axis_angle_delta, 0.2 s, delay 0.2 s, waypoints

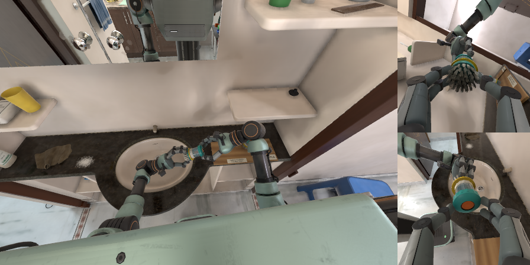R 412 -77 1037, 8 74 -67, 99 -12 -1, 46, tips 0 -25 148, 12 38 151, -12 39 147. L 421 3 1008, 2 -93 36, -38 -34 -86, 39, tips 0 28 145, 12 -28 146, -12 -28 146. Base. Camera 125 -10 1604, 57 -8 -82, -14 -99 0

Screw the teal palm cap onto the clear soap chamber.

right position: -0.2 0.3 0.2; rotation: 0.00 0.93 -0.36 18.0; gripper: 3.1; thumb: 0.0 0.6 -0.1; index: 0.0 -1.3 -0.1; middle: 0.0 0.0 0.0
left position: 0.1 -0.2 0.1; rotation: 0.00 -0.93 0.36 49.3; gripper: 2.4; thumb: 0.0 -2.5 -0.9; index: 0.0 1.9 -0.6; middle: 0.0 1.9 -0.6
base: 0.0 -0.1 0.0
